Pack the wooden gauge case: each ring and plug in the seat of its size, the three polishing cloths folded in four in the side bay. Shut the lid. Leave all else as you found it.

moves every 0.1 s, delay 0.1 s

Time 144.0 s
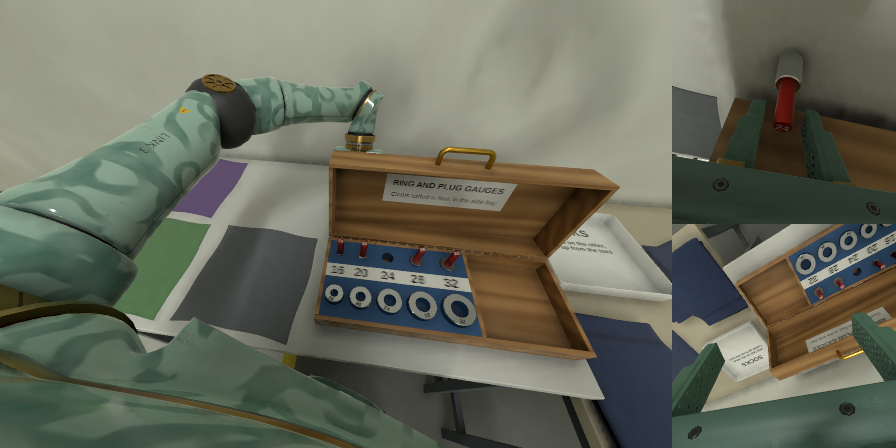C552 R565498261504599512408499539110e605479208 L509604350495590457599499488033e457539329 E523552

L500505499500501500497
L500505499
L499505499
L499505498
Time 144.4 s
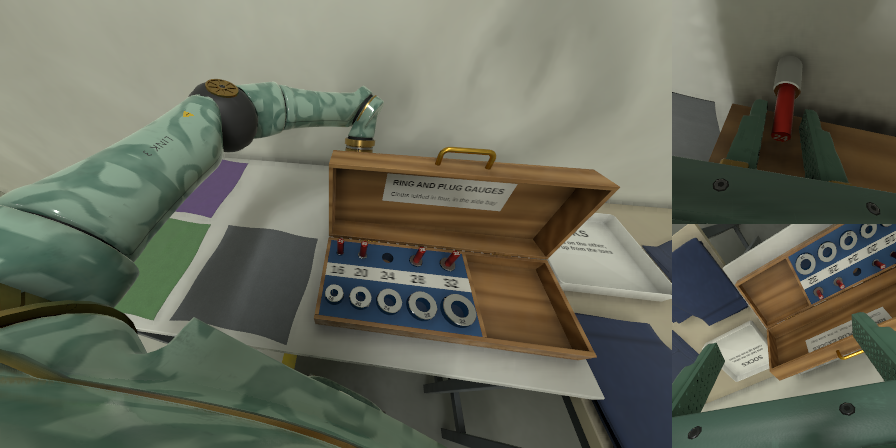C552 R565498261504599512408499539110e605479208 L509606349495590456599499487030e457540329 E523552

L500504499
hold
hold
hold
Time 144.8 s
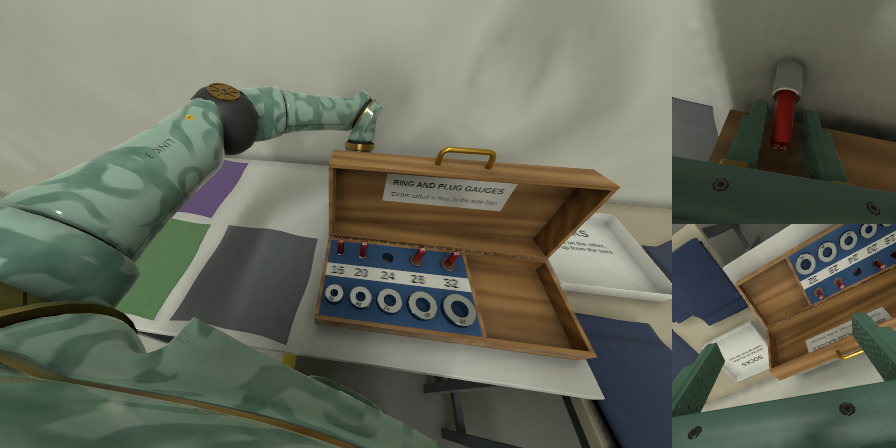C552 R565498261504599512408499539110e605479208 L509607349495590456599500487030e457541329 E523552

L499499499500500500471
hold
hold
hold
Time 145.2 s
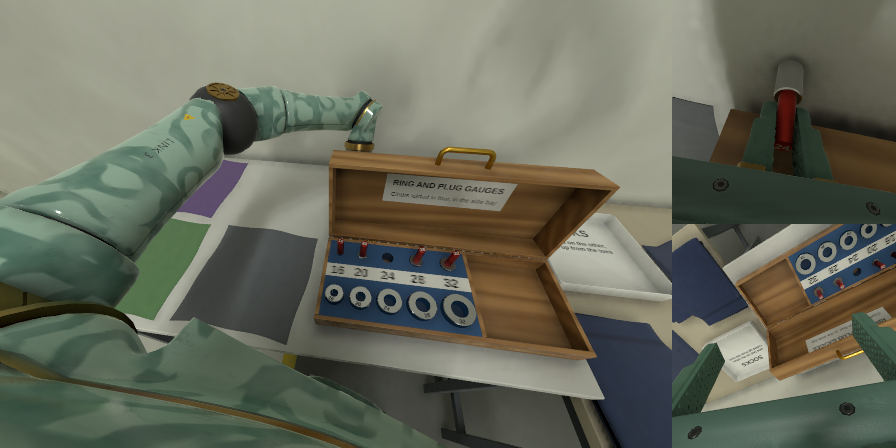C552 R565498261504599512408499539110e605479208 L509607349495590456599500487015e457541329 E523552

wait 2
L501492503
L499485506
L491480509501500501500
L480480510501501501500
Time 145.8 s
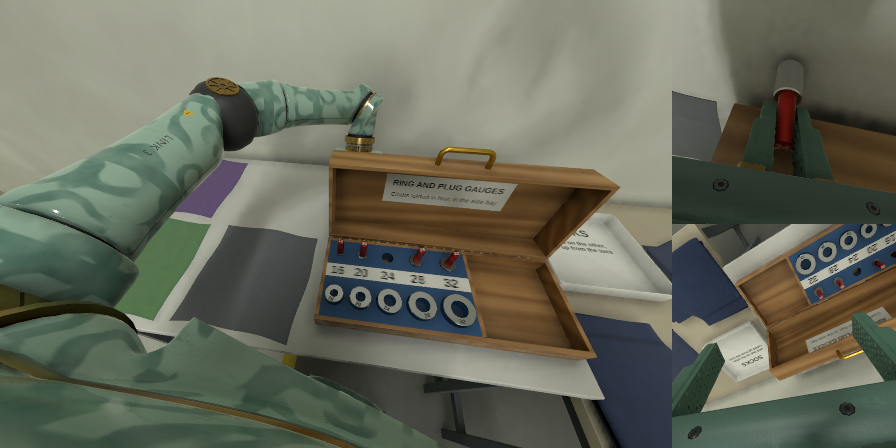C552 R565498261504599512408499539110e605479208 L508602351494590457599500487015e457538329 E523552

L469485509500502500500
L462491507500503500500
L459494507501503500500
L458494507501504500500
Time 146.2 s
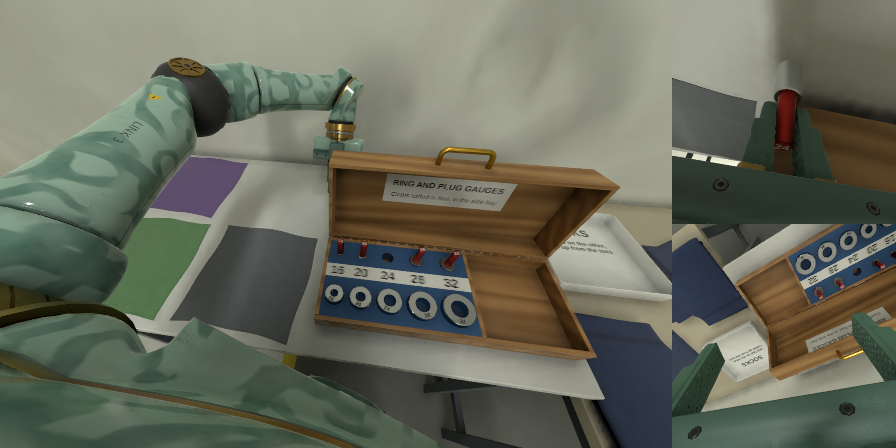C552 R565498261504599512408499539110e605479208 L493598355493591458599500484015e444533330 E523552

L459494506500504500500
L459493505500504500500
L460494505501508500500
L464493505501512500500
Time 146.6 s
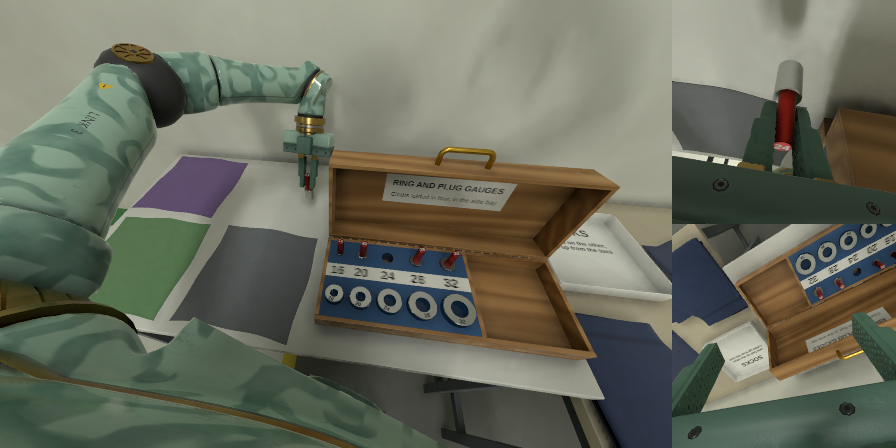C552 R565498261504599512408499539110e605479208 L476596357490591460597500476015e431529329 E523552

L471494503501515500500
L478494501501518499500
L483495501500519499500
L486495501500518499500
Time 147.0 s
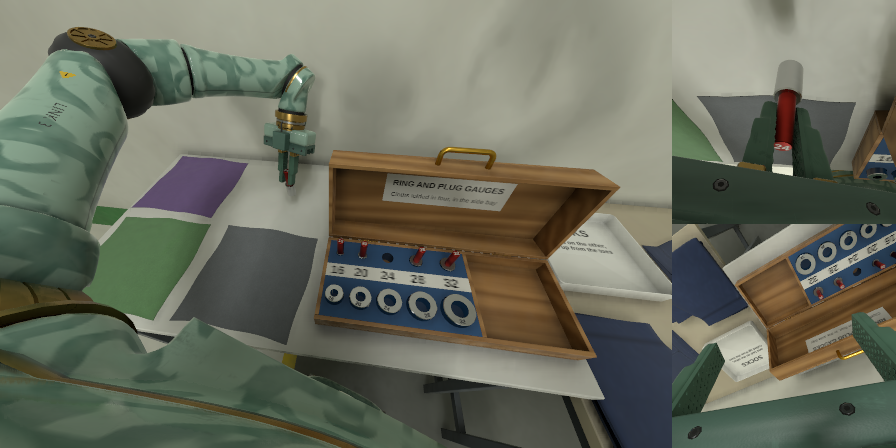C552 R565498261504599512408499539110e605479208 L465594358482592465588499452015e426526328 E523552

L487495501501518499500
L488495500501518499500
L489495500500518499500
L490496501500519499500
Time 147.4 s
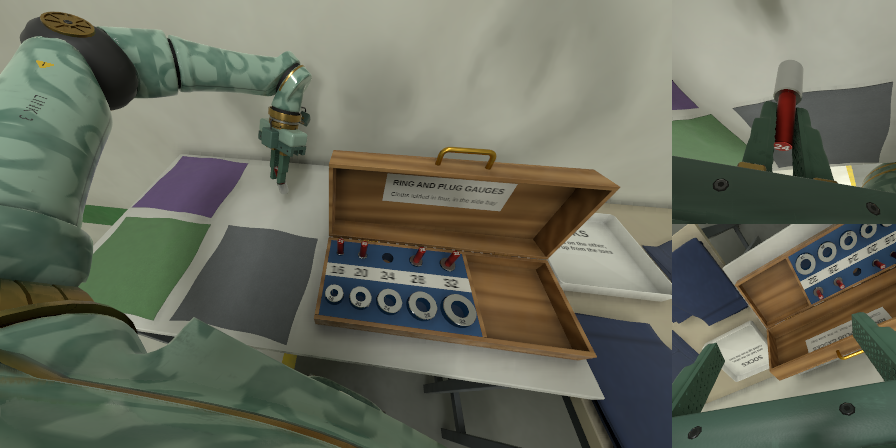C552 R565498261504599512408499539110e605479208 L460592359475593472572498431015e423522327 E523552

L491496501501519499500
L491495500501518499500
L492495500500518499500
L492495500500518499500
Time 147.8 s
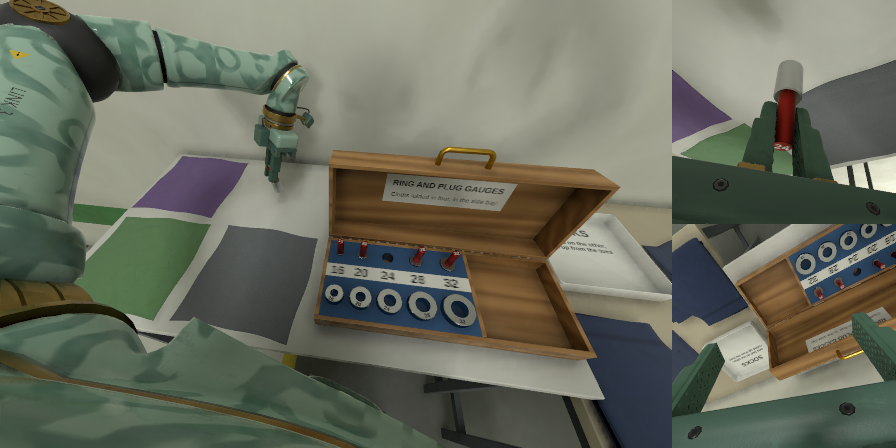C552 R565498261504599512408499539110e605479208 L456591359470593481550498413015e420519325 E523552

L493496499500518499500
L493496499500518499500
L494496499500518499500
L495496498501518499500
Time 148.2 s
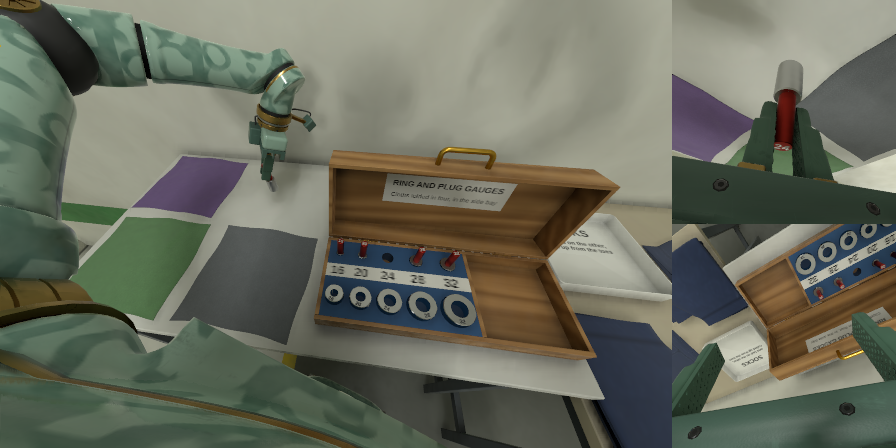C552 R565498261504599512408499539110e605479208 L453589359467594490525498403015e416517323 E523552

L496496498501519499500
L496495497500519499500e487501495
L496495497500518499500
L497497497500518499500
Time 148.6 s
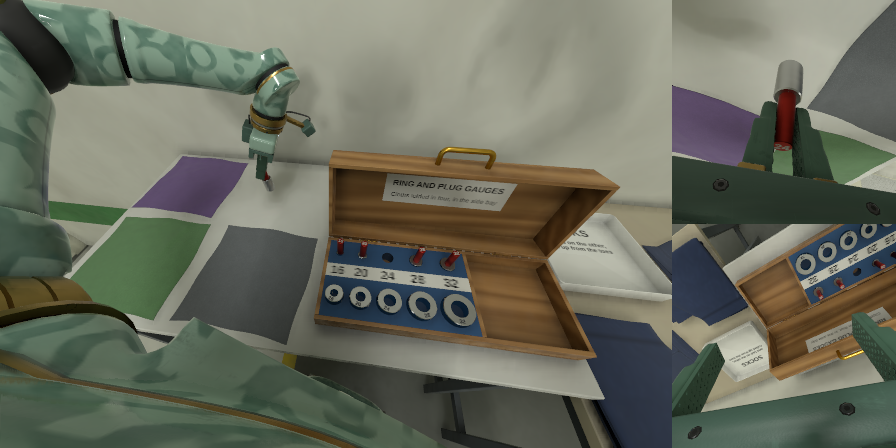C552 R565497261504599512408499539110e605479208 L451588358467594500497499400015e411516321 E523552

L498496496500518499500
L499496495500518499500
L499496495499518499500
L500496495499517500500
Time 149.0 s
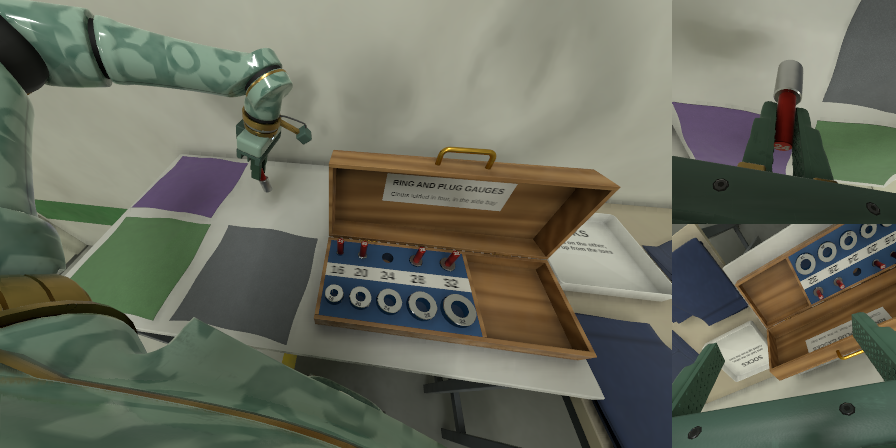C552 R565497261504599512408499539110e605479208 L451587356470595509470499404015e406515319 E523552

L500497497500511500500e493502497
hold
hold
hold
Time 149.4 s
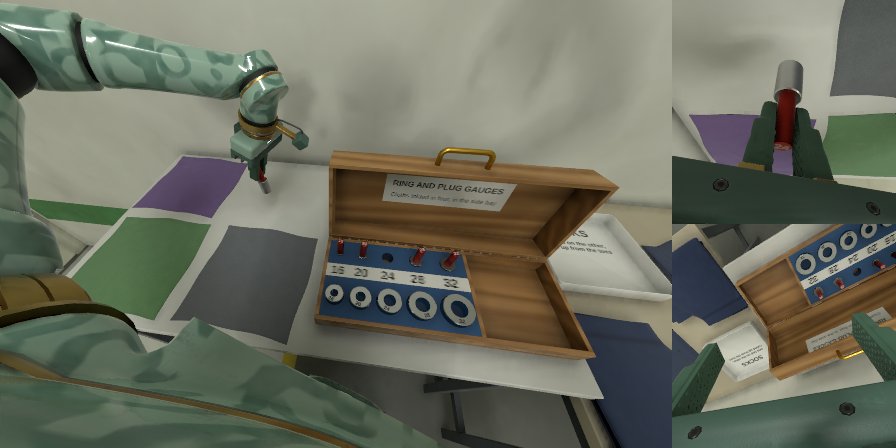C552 R565498261504599512408499539110e605479209 L451587356471595512461499408015e405516318 E523552

L501498497500507500500
L502496494500515500500
L503496491500519499500
L504496491500519499500
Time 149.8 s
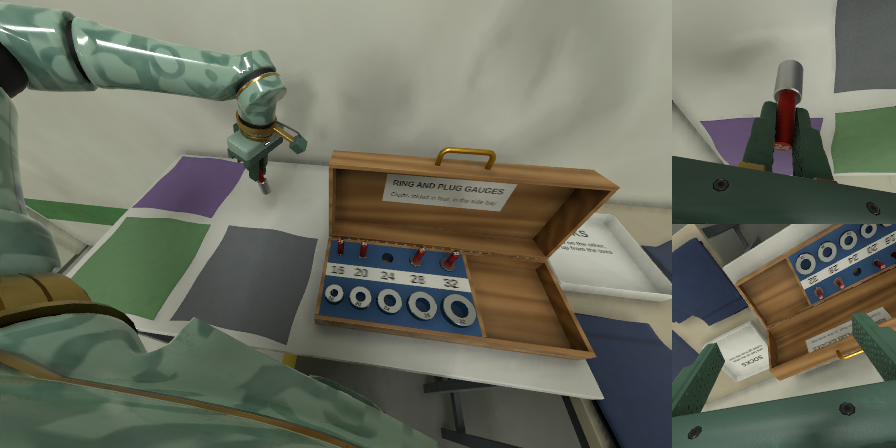C552 R565498261504599512408499539110e605479208 L451586354474595517445500416015e402516316 E523552

L504496491500518500500
L505497491499518500500
L505497490499518500500e492505496
L506496490500519500500e491507496
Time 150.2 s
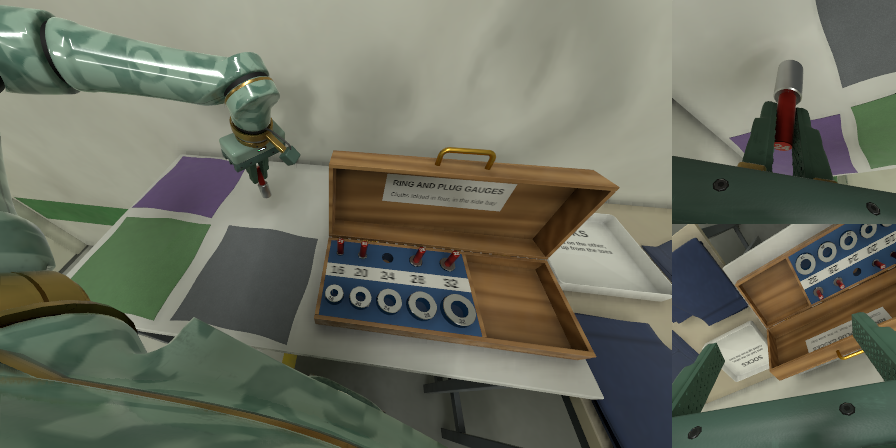C552 R565498261504599512408499539110e605479208 L454584350479595523425500434015e399516314 E523552

L505496490500519500500
L506496490500518500500
L506497490500518500500
L507497489499518500500
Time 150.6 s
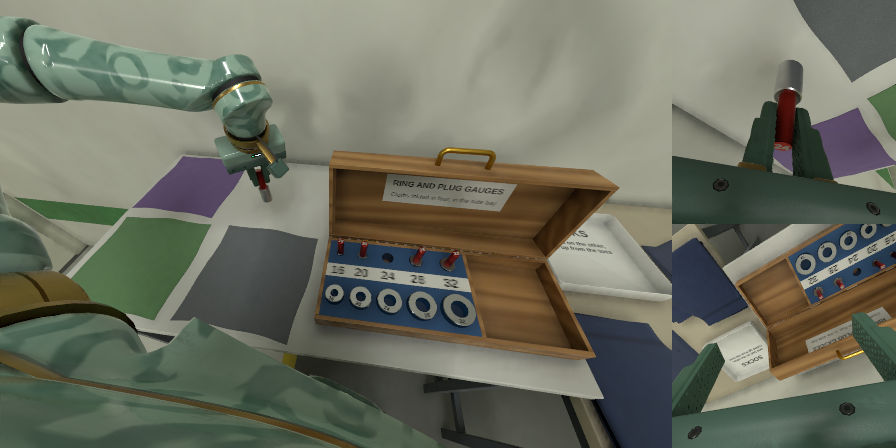C552 R565498262504599512408499539110e605479209 L456583346486595528410500457015e395517312 E523552

L508497488499519500500
L509496488500519499500
L510496486500518499500
L513497484499518500500
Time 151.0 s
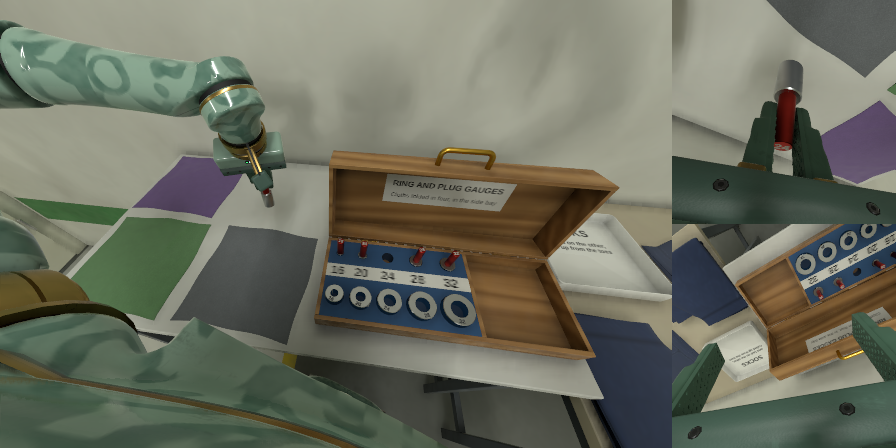C552 R565498262504599512408499539110e605479209 L460582341495595531401500484015e393518310 E523552

L519498481499517500500
L525498478500515500500
L530499476500511500500
L532500476500506500500
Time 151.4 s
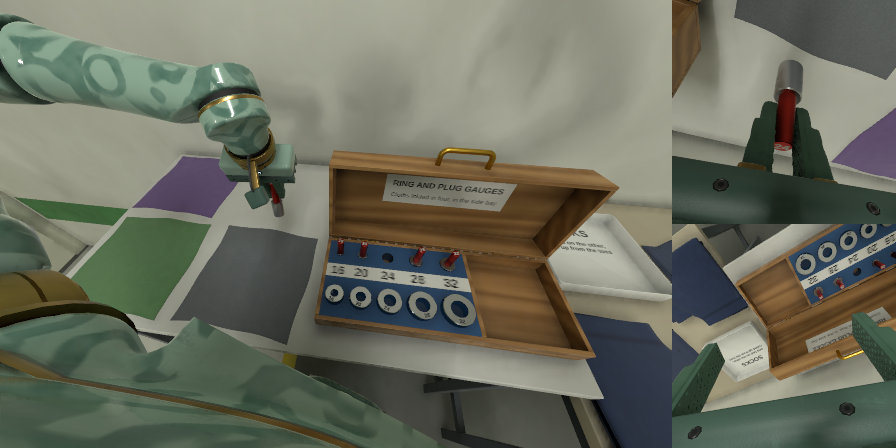C552 R565498262504599512408499539110e605479209 L470582332501595531400499505015e399515314 E523552

L534501476499504499500
L535501476500503499500
L536502478
L537502480501502500500
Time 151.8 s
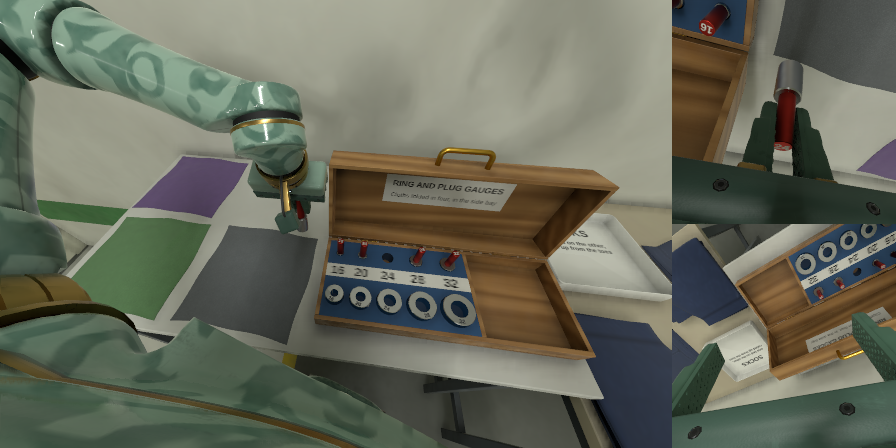C552 R565498262504599512408499539110e605479209 L485582323502595531400499510015e416511321 E523552

L538502484502502499500
L539503487503501499500
L540503489504500499500e552493504
L541503491505500499500e551491500
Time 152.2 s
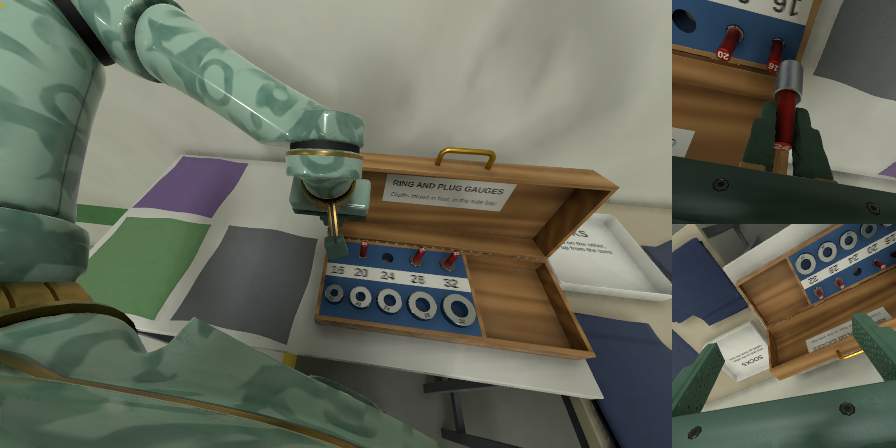C552 R565498261504599512408499539110e605479208 L501584317503594535401499512015e437509325 E523552

L541503492505500498500e550494496
L541504493505500499500
L538507495504500499500
L535511497504500499500
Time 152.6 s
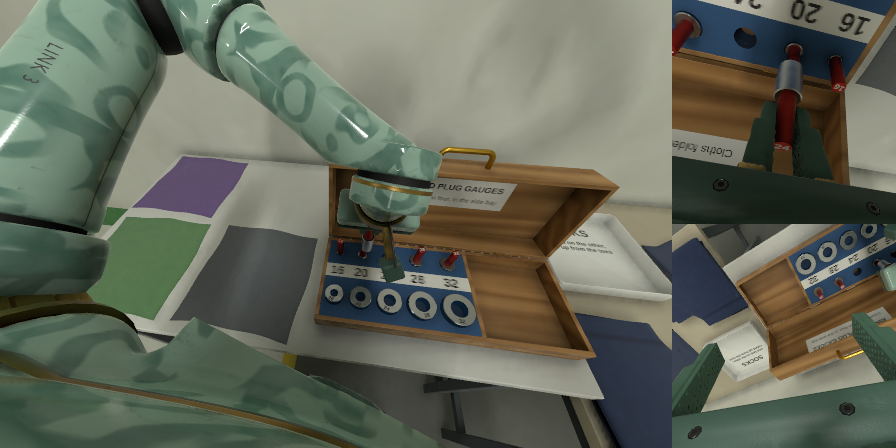C552 R565498261504599512408499539110e605479209 L518586314504591541401499512015e458508323 E523552

L527516500
L518519503
L510517504
L505512503
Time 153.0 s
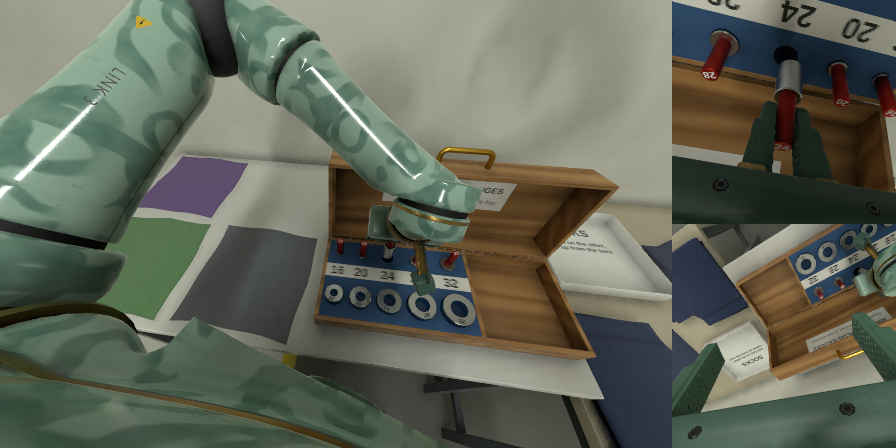C552 R565498261504599512408499539110e605479208 L527593315504590543401499512015e467513322 E523552

L502506501
L501501500
hold
hold
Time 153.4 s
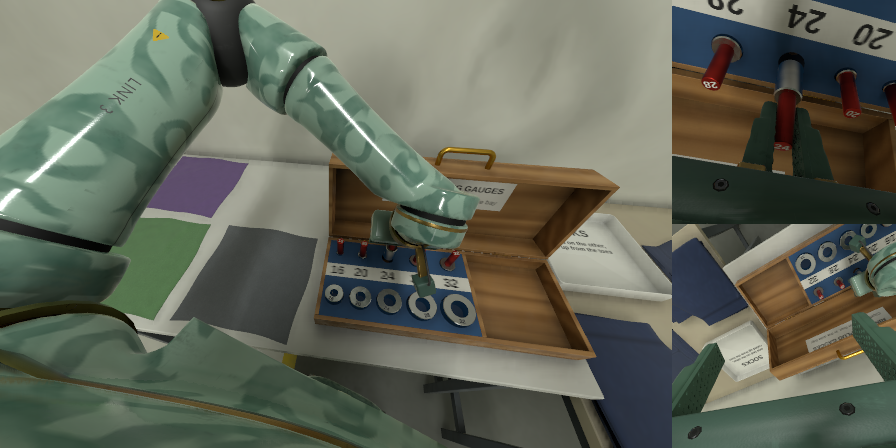C552 R565498261504599512408499539110e605479208 L528595315505590543401499512015e468514322 E523552

hold
L499500500
L499501500
L499503500
L500503499
L500503499
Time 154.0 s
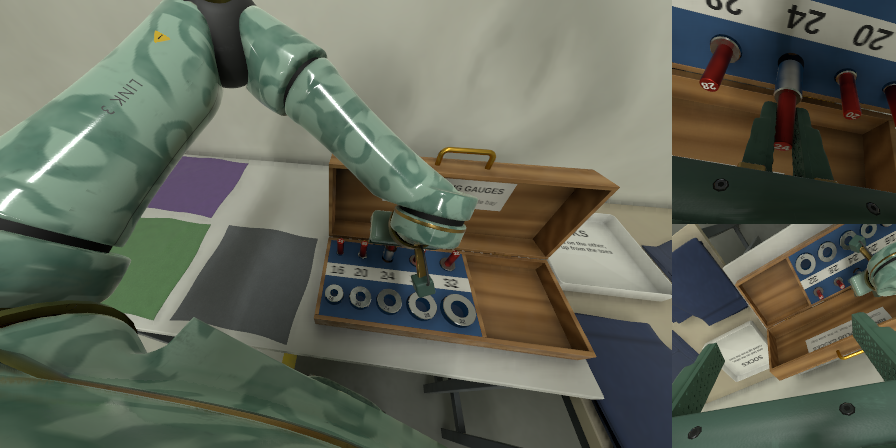C552 R565498261504599512408499539110e605479208 L527596315505590543401499512015e468515323 E523552

L500503500
L499504500
L499505500
L500505499
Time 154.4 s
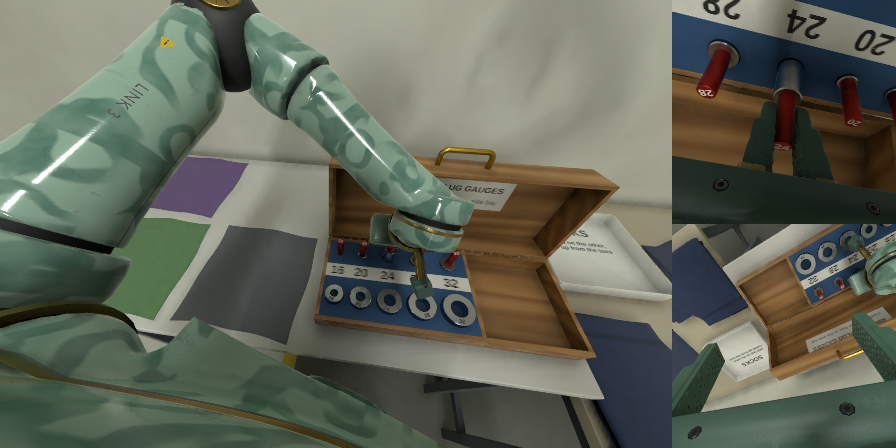C552 R565498261504599512408499539110e605479208 L527598315505590543401499512015e469516323 E523552

L500505499
L500505499
L500505499
L500505500
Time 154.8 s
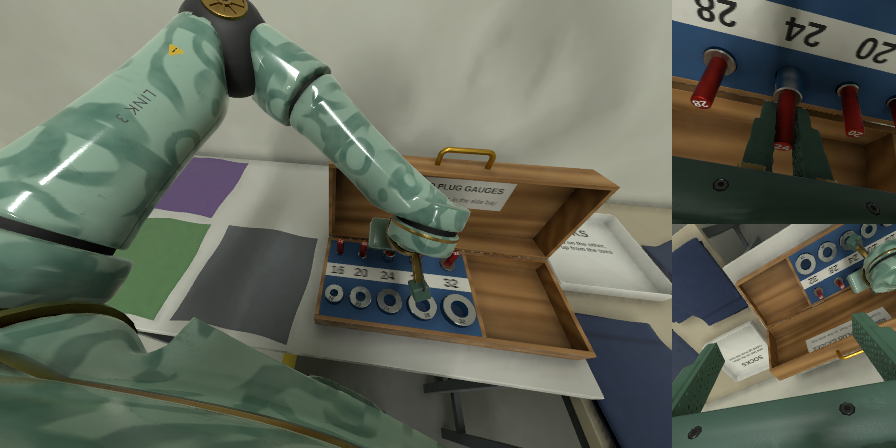C552 R565498261504599512408499539110e605479208 L527601315505590543401499512015e470518323 E523552

L499505500
L499505499
L499505499
L500505499
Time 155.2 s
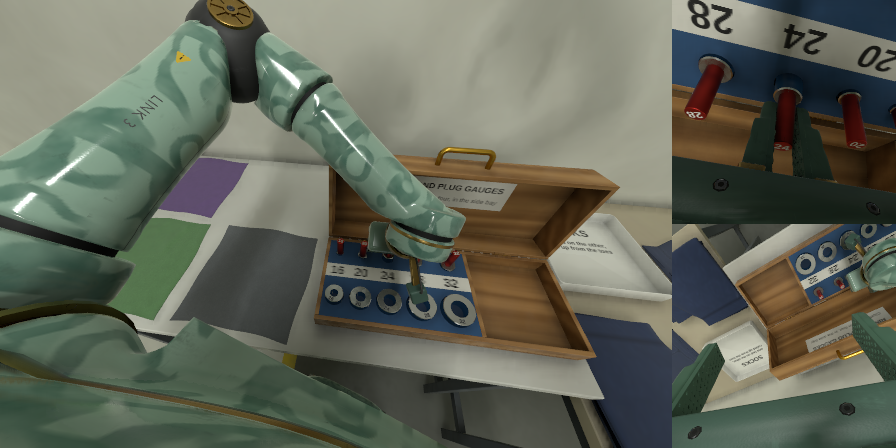C552 R565498261504599512408499539110e605479208 L527603315505590543401500512015e470520323 E523552

L500505499
L500505500
L499504500
L499504499
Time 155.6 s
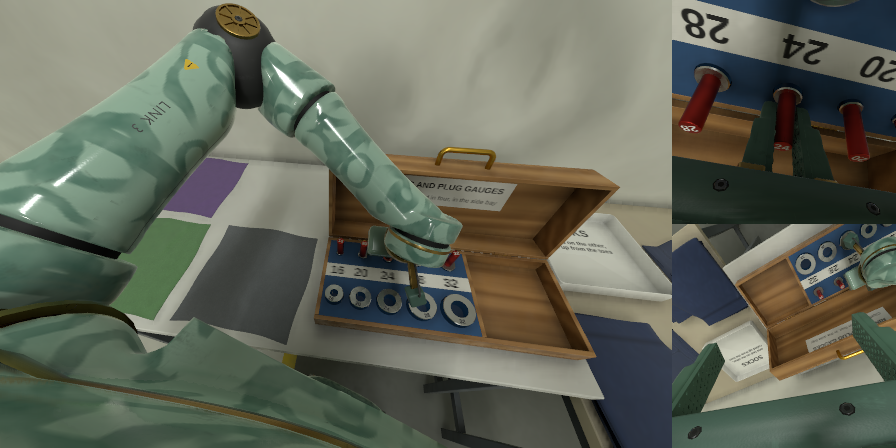C552 R565498261504599512408499539110e605479208 L527606315505590543401499512015e471521323 E523552

L500499500
L500499500
hold
hold
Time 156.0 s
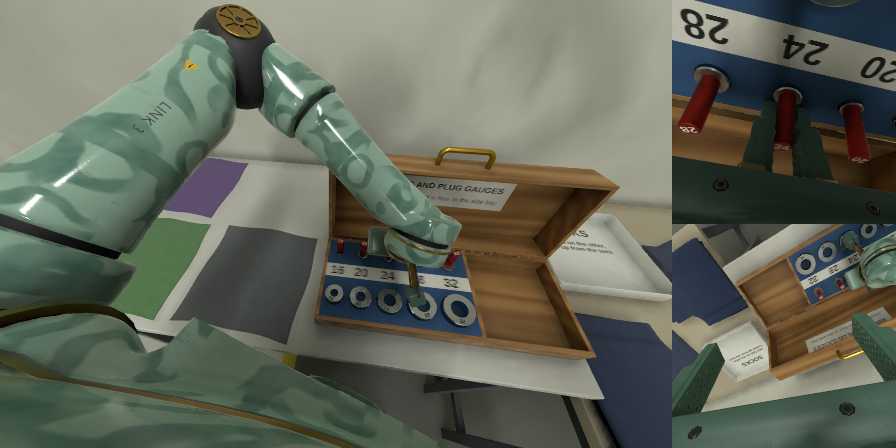C552 R565498261504599512408499539110e605479208 L527606315504590543401499512015e471521323 E523552

hold
hold
L499500499500500500518
hold
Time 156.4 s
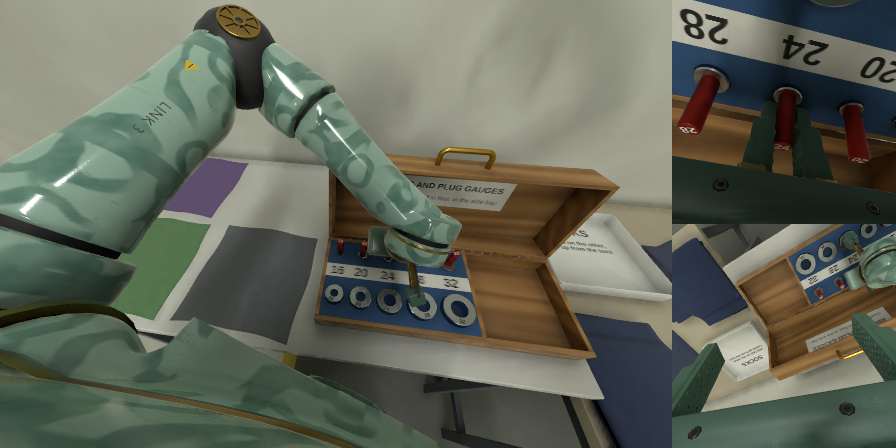C552 R565498261504599512408499539110e605479208 L527606315505590543401499512022e471521323 E523552

hold
L500499500
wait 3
L499492498
L499484496500500500503
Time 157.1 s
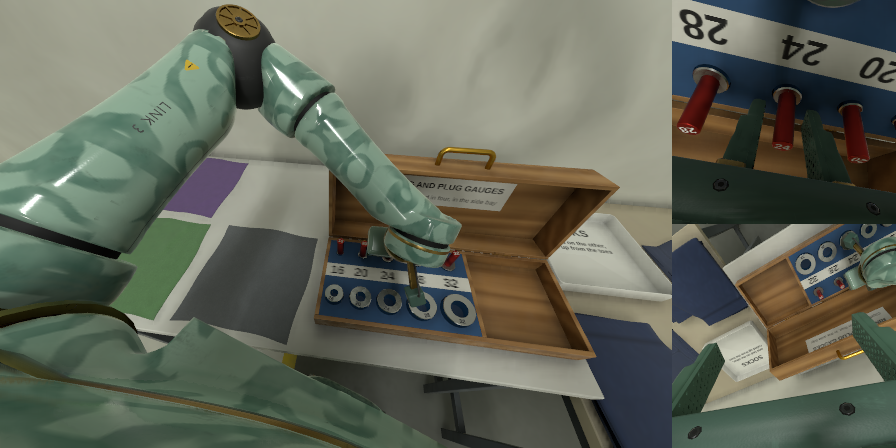C552 R565498261504599512408499539110e605479208 L527605315504590543401499512033e471520323 E523552

L499474493500501500500
L498469490498502500504
L498469488494505501500
L497473487490507502500
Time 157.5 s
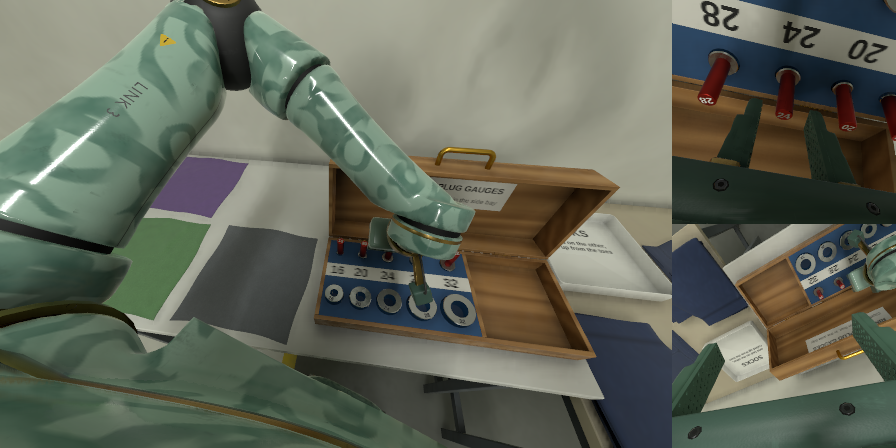C552 R565498261504599512408499539110e605479209 L527594312506591541401500514038e467512322 E523552

L498480488488509503500
L498486489488509503500
L498490491490507502500
L498492493492506502503
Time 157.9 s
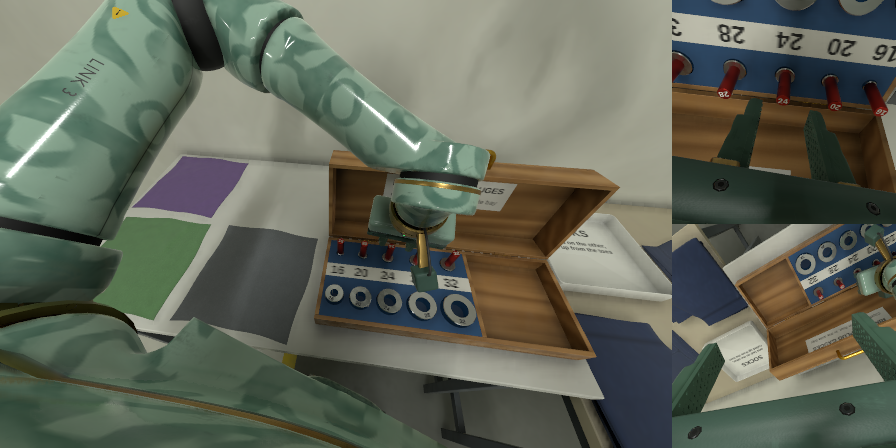C552 R565498261504599512408499539110e605479208 L526586307507597525404500527038e460511324 E523552

L499494495494505502500
L499495496496503501500
L500497497498501500500
L500499499
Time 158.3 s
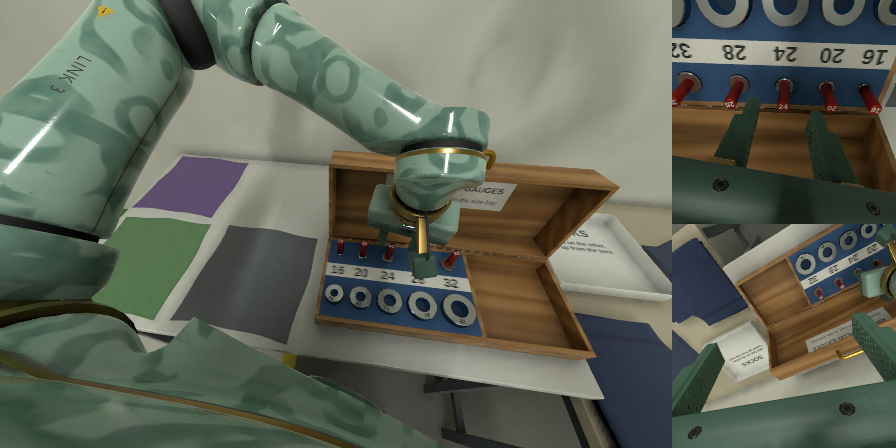C552 R565498261504599512408499539110e605479208 L525584305506598517405500533041e459511324 E523552

hold
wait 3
E492501
E469504
E440507
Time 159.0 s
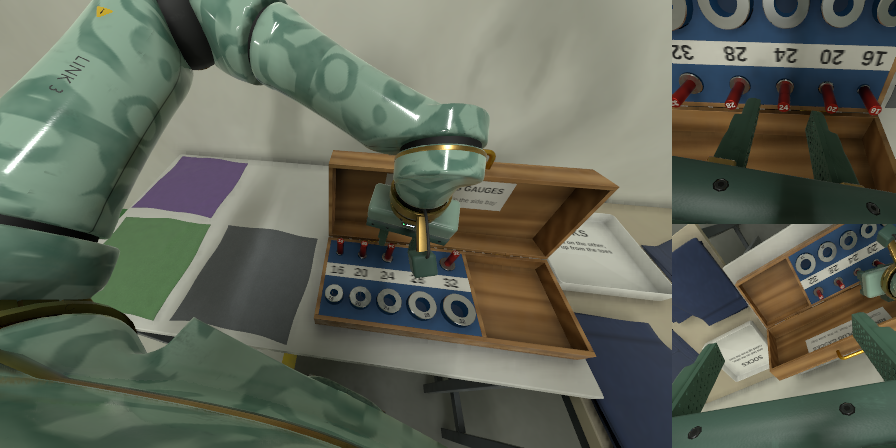C552 R565498263504599512407499537110e606479210 L524584305506598517405500531041e457511323 E522552

E419510
E420510
E442507
hold
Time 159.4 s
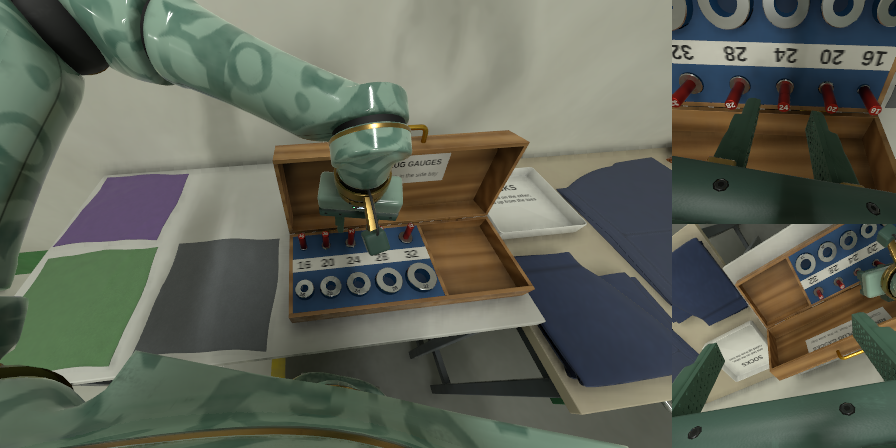C554 R552497282500599513400499507110e607478244 L500583310501598518400500501041e431510307 E504554

hold
hold
hold
hold
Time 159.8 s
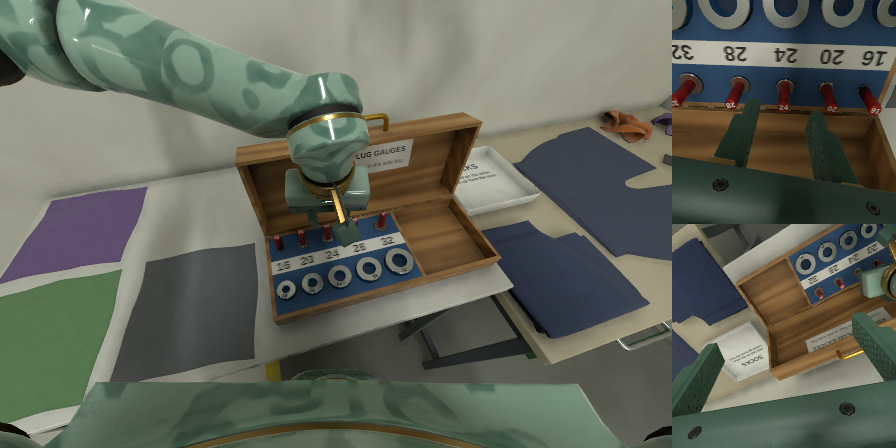C554 R548497286499599513400499500110e605478252 L495583310499598518400500493041e426510302 E500554

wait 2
B498503502
B495509507
B491517512
B487524517
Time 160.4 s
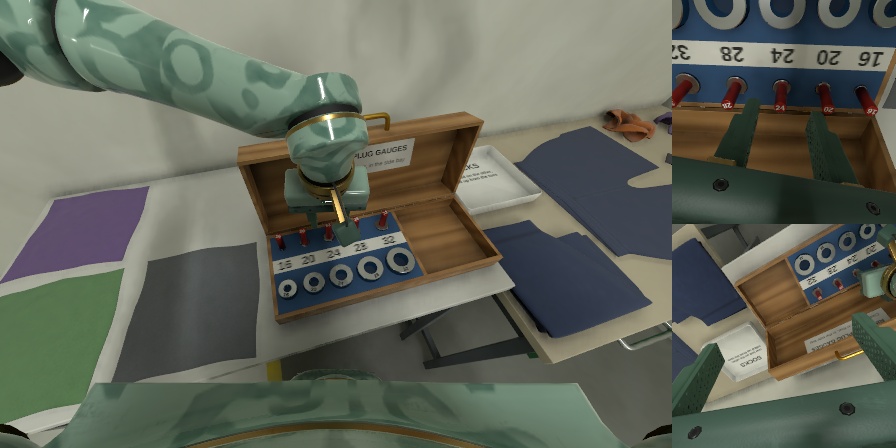C554 R548497286499599513400499500110e603478252 L494583310499598518400500493041e423510301 E500554

B482530522
B479536526
B477540529
B475543532
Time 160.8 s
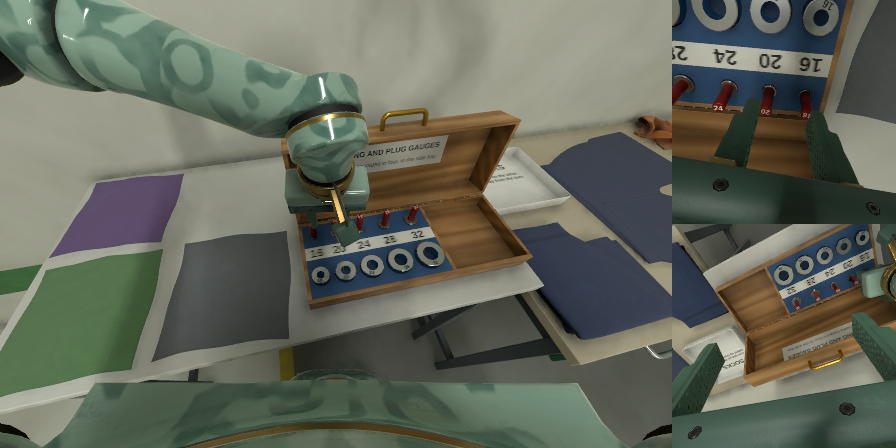C554 R548497286499599513400499500110e602478252 L494583310499598518400500493041e422510300 E500554

B474544533
B474544532
B476542531
B477540529
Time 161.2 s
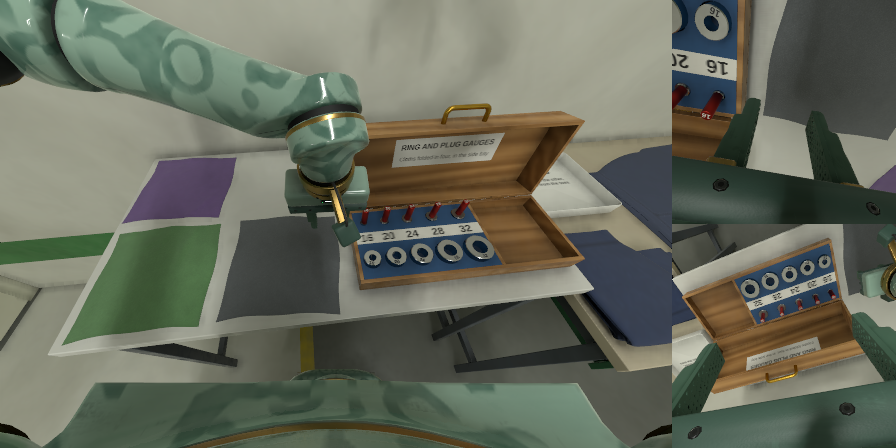C554 R548497286499599513400499500110e603478253 L495583310499598518400501493041e423510300 E500554

B479536526
B483530522
B486524517
B491516512
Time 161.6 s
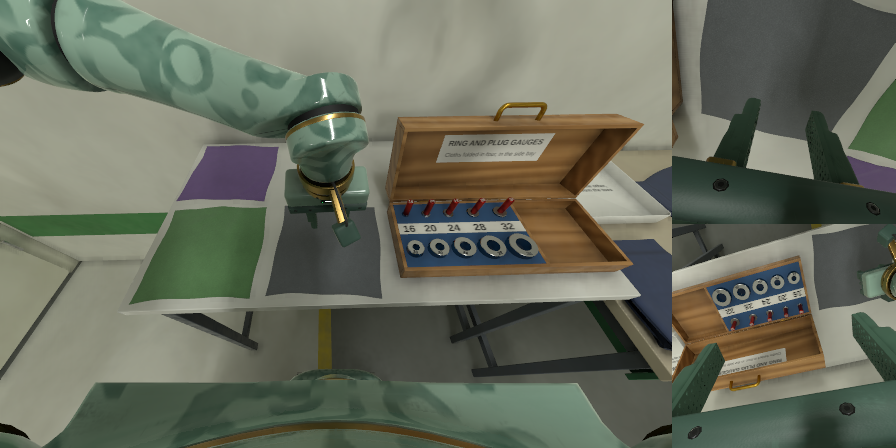C554 R548497286499599513400499500110e605478252 L495583310499598518400501493041e425510302 E500554

B495509507
hold
hold
hold
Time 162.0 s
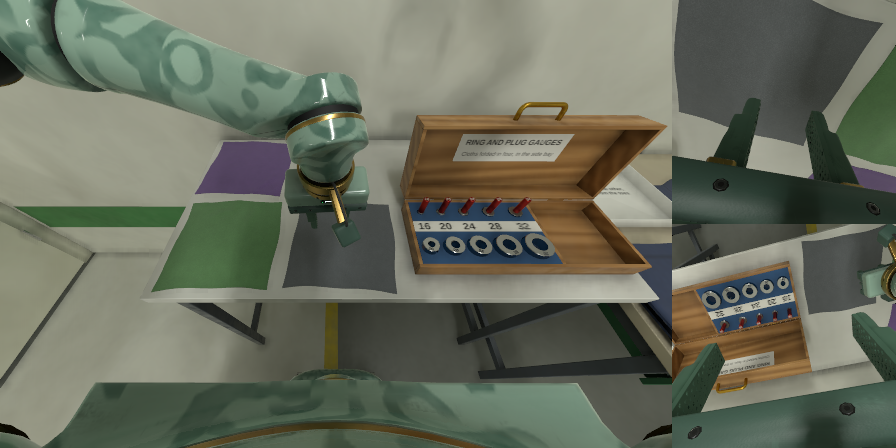C554 R548497286499599513400499500110e605478252 L495583310499598518400501493041e426510302 E500554

hold
R499501499500500500495
R498509500499500500500e503506509 L497501498
R497519501498501500491e505512518 L494502497499501500500
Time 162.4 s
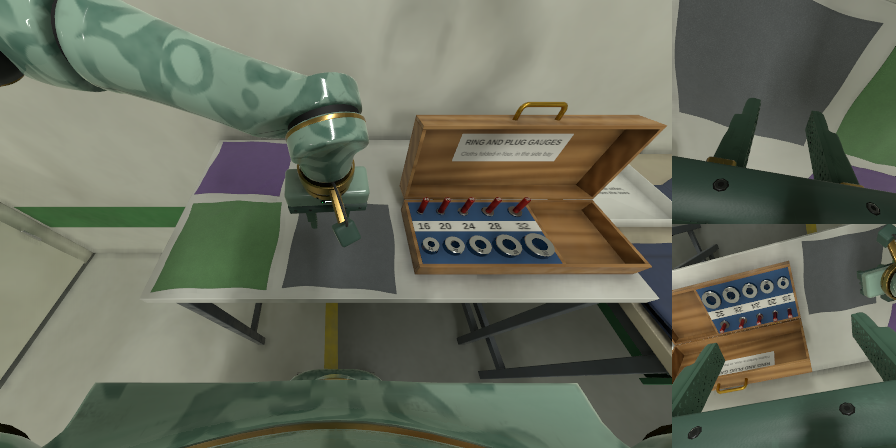C554 R548497286499599513400499500105e606479254 L495583310499598518400500493041e425510302 E500554

R494530502497501500500e507517522 L490503495498502500500
R491539502496501500490 L488504493497503500500
R490545501496501500500 L486505492497503500500
R491546501496502500490 L484505492497502500500
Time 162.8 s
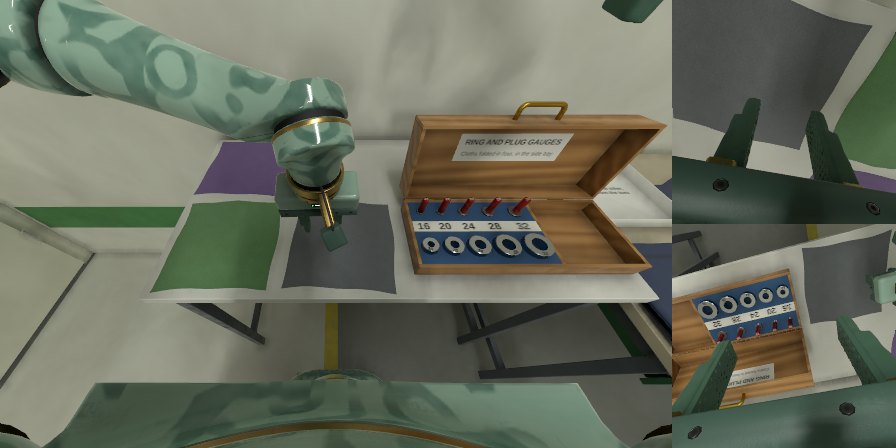C554 R545512287500600508400500502086e609486263 L490584308500599515400500497041e420511301 E500554

R491547502495502500500 L481507490496503500500
R490548502495502501492 L477509487494504501500
R490547502496501501500 L475513484494504501500
R490546501498501500494 L477515482494504500500
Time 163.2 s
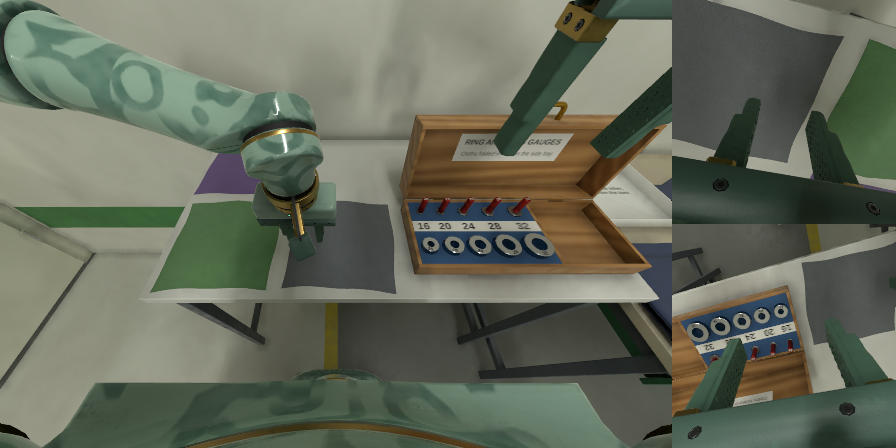C554 R541532288500600502400500505068e609495273 L481588303500600509400500502041e411514300 E500554

R489546501499500500500 L485514485495503500500
R488547502499500501495e495517518 L492511489
R489546502 L497506495
R489547502500500500494 L499502497
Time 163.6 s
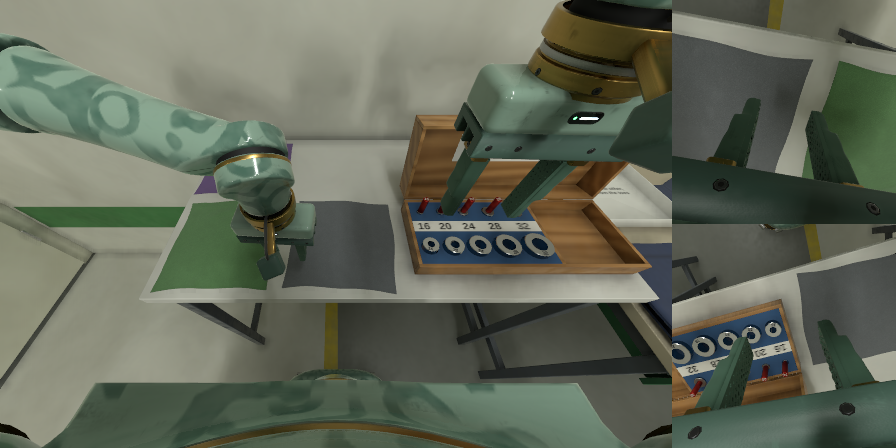C554 R536552289500600500400500505057e607503281 L476594298501600503400500505041e407517299 E500554

R488546502
R487547502501500501495 L500499500499500500500
R488546503501500501500
R489547503500500500496 L500501499
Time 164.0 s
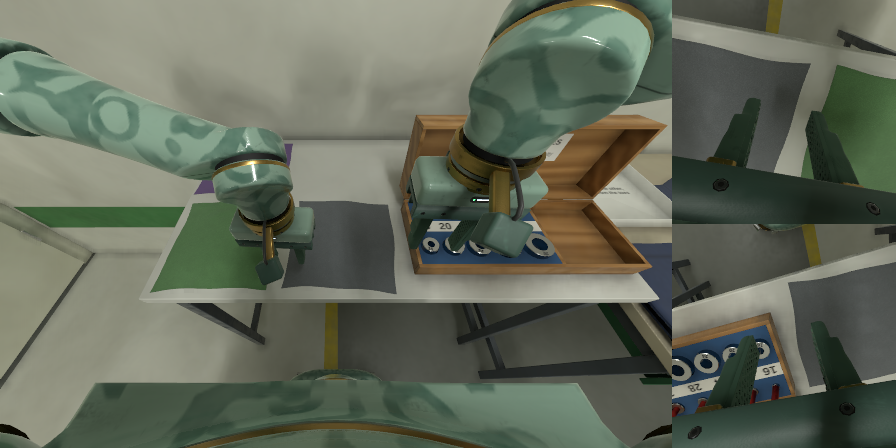C554 R531573290500600500400500505046e602512290 L476594298500600503400500505041e407517299 E500554

R489546503 L499509494499500500500
R489546502 L498518490498500500500
R490546502501500501500 L498524491
R492545502 L499527494499500500500
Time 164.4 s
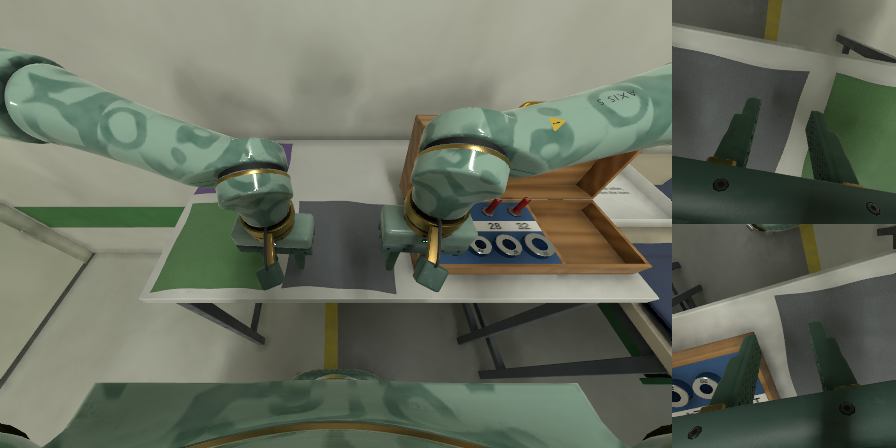C554 R526593292501600499400501505042e595524298 L475599295500600501400500505041e407521300 E500554

R495538501 L500525496
R496532500501500500497 L500523498
R497524501501500500497 L500517499
R498516500 L500512500
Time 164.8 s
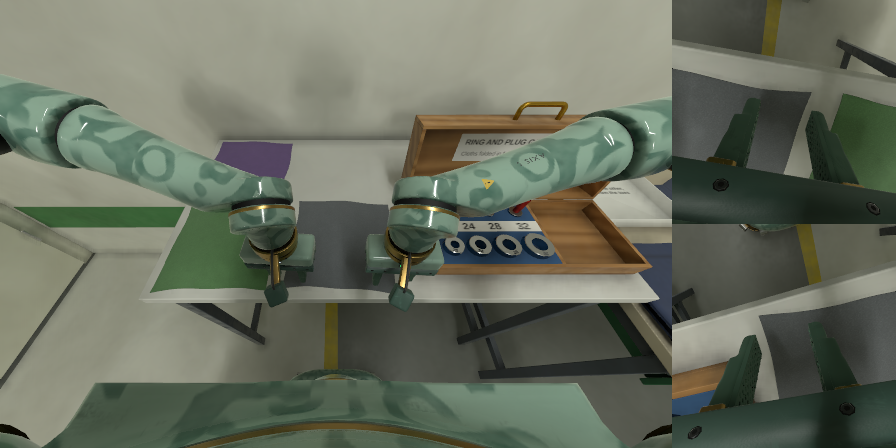C554 R524609292500600500400500506039e592532301 L475610294500600500400500505041e409528302 E500554

R499508500 L500506500
hold
hold
hold
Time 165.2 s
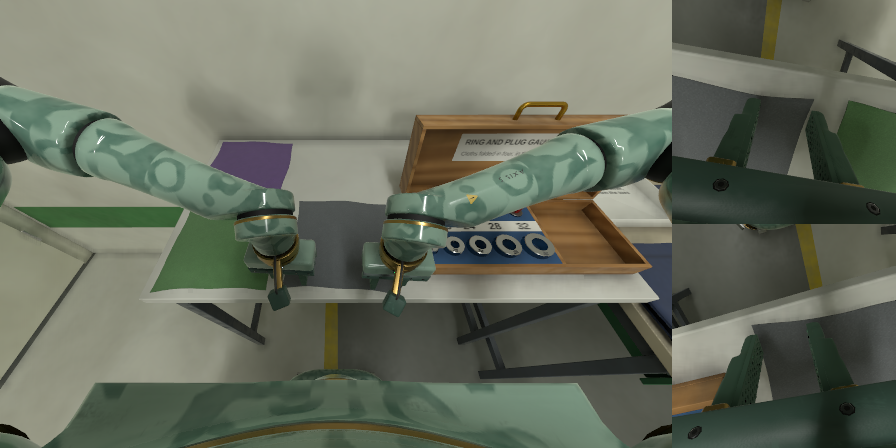C554 R524612292500600500400500505039e591534301 L475612294500600500400500505041e409529302 E500554

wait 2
R501503500 L500503500
R501507501 L500507500
R501510501 L501510500
R501511501500499500500 L501510501
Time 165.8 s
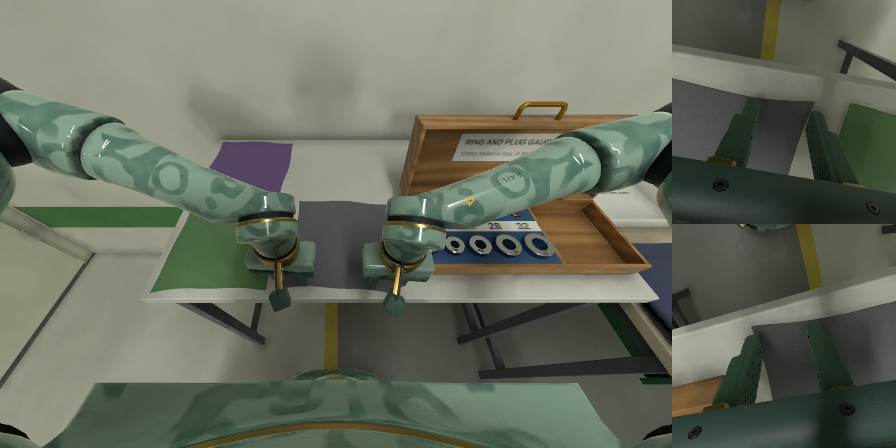C554 R524615293500600500400500505039e591535301 L475615294500600500400500505041e410531302 E500554

R501509501 L501508501
R500506500 L501506500
R500503500
hold
